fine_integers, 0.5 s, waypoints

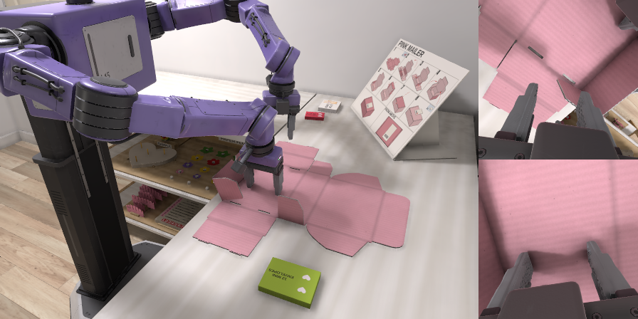R 527 -16 817, 3 20 -98, 99 -12 0, 69. L 531 118 903, -1 0 -100, -93 -38 1, 50. Base. Camera 737 -750 1336, -31 81 -50, 94 34 -3
52678,-1564,81716,-22502,-19851,-2282,6931,53050,11843,90292,26021,-17542,-104,5012,0,0,0

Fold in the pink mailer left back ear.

52503,-1416,80431,-22413,-19790,-2237,6961,64453,16111,85167,30521,-3578,-69,5012,-4,0,1
